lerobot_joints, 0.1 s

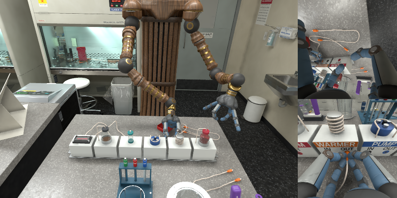R joints 7 62 -124 77 -2 -72 -103, 769 71 45, 88 -1 -48, -35 -71 -62, 9, tips 0 -16 177, 14 0 176, 1 13 177, -14 -1 177. L joints 68 33 -65 98 48 -96 -56, 678 379 148, 21 -29 -93, -40 85 -35, 35, tips 0 27 163, 146 0 158, 0 -27 163, -146 0 158. Torso joints 491. Base. Camera 1657 -64 812, -88 -2 -47, -3 100 2
{"right_j1.pos": 6.6, "right_j2.pos": 62.4, "right_j3.pos": -124.3, "right_j4.pos": 77.4, "right_j5.pos": -2.3, "right_j6.pos": -72.4, "right_j7.pos": -103.0, "right_grip.pos": 5, "right_thumb_x.pos": 0.0, "right_thumb_y.pos": -15.7, "right_thumb_z.pos": 176.7, "right_index_x.pos": 14.1, "right_index_y.pos": -0.5, "right_index_z.pos": 176.3, "right_middle_x.pos": 0.9, "right_middle_y.pos": 13.3, "right_middle_z.pos": 176.6, "right_ring_x.pos": -14.2, "right_ring_y.pos": -1.2, "right_ring_z.pos": 176.5, "left_j1.pos": 67.9, "left_j2.pos": 33.5, "left_j3.pos": -64.6, "left_j4.pos": 97.8, "left_j5.pos": 47.8, "left_j6.pos": -95.9, "left_j7.pos": -56.0, "left_grip.pos": 18, "left_thumb_x.pos": 0.0, "left_thumb_y.pos": 27.3, "left_thumb_z.pos": 162.8, "left_index_x.pos": 145.6, "left_index_y.pos": 0.0, "left_index_z.pos": 157.8, "left_middle_x.pos": -0.1, "left_middle_y.pos": -27.0, "left_middle_z.pos": 162.9, "left_ring_x.pos": -145.8, "left_ring_y.pos": 0.0, "left_ring_z.pos": 157.8, "t1.pos": 491.3, "forward.pos": 0.0, "left.pos": 0.0, "turn_left.pos": 0.0}

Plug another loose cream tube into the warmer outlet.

{"right_j1.pos": 6.6, "right_j2.pos": 62.4, "right_j3.pos": -124.3, "right_j4.pos": 78.0, "right_j5.pos": -2.2, "right_j6.pos": -72.8, "right_j7.pos": -103.0, "right_grip.pos": 17, "right_thumb_x.pos": 0.0, "right_thumb_y.pos": -27.0, "right_thumb_z.pos": 179.0, "right_index_x.pos": 26.9, "right_index_y.pos": 0.5, "right_index_z.pos": 178.9, "right_middle_x.pos": 0.0, "right_middle_y.pos": 27.2, "right_middle_z.pos": 178.4, "right_ring_x.pos": -27.0, "right_ring_y.pos": 0.5, "right_ring_z.pos": 178.8, "left_j1.pos": 60.8, "left_j2.pos": 38.0, "left_j3.pos": -65.9, "left_j4.pos": 94.1, "left_j5.pos": 44.6, "left_j6.pos": -98.0, "left_j7.pos": -51.7, "left_grip.pos": 18, "left_thumb_x.pos": 0.0, "left_thumb_y.pos": 27.4, "left_thumb_z.pos": 162.8, "left_index_x.pos": 145.6, "left_index_y.pos": 0.0, "left_index_z.pos": 157.7, "left_middle_x.pos": -0.1, "left_middle_y.pos": -26.8, "left_middle_z.pos": 162.3, "left_ring_x.pos": -145.3, "left_ring_y.pos": 0.0, "left_ring_z.pos": 158.3, "t1.pos": 491.3, "forward.pos": -0.3, "left.pos": 0.0, "turn_left.pos": 0.0}
